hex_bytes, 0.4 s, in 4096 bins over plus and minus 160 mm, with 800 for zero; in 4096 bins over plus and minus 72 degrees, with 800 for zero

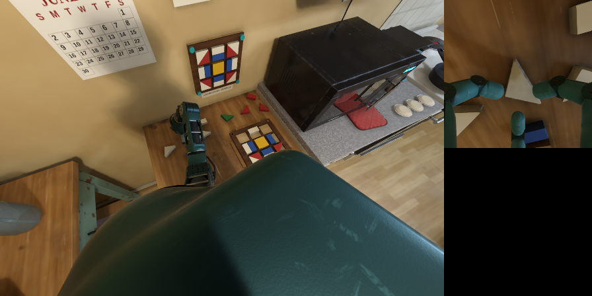R -195 710 444, 0 100 0, 93 0 -37, 40, tips 0 -28 136, 25 14 137, -24 14 137. Base. Head -46 62. Camera 742, 0 89 46, 100 0 0

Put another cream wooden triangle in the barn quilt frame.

7FE7FC8E47FD7FF7F0BA4800800800800800800800800800800800800800800
